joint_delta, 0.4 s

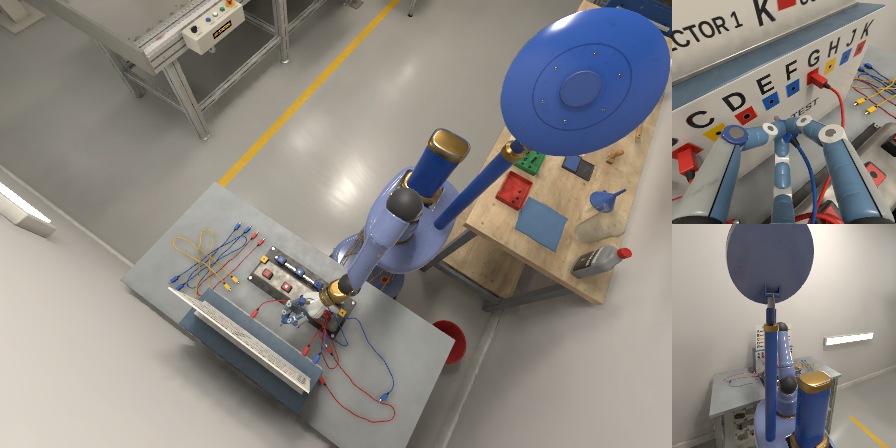R joints 8 23 4 125 -136 37 -78, 619 -148 202, 76 -47 -44, -64 -52 -56, 4, tips 0 -6 143, 9 4 145, -14 5 144. Torso joints 559. Base. Camera 661 -23 1315, -35 -15 -92, -54 84 7

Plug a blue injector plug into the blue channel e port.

R508532501460494498489512t500510494i467489473m532490476
